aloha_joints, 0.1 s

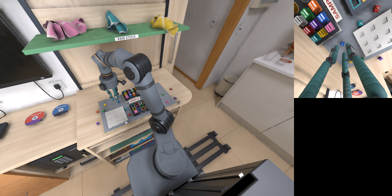R joints 13 -43 22 85 -26 87 -98, 537 147 51, 0 0 -100, -98 -20 0, 29. Torso joints 609. Base. Head -24 48. Camera 12 136 581, 61 -28 -74, -41 -91 0
[0.231, -0.747, 0.379, 1.483, -0.446, 1.523, -1.703, 0.23, 0.609, 0.000, 0.000, 0.000, -0.423, 0.833]

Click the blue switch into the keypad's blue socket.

[0.258, -0.767, 0.369, 1.543, -0.418, 1.456, -1.642, 0.23, 0.609, 0.000, 0.000, 0.000, -0.423, 0.833]
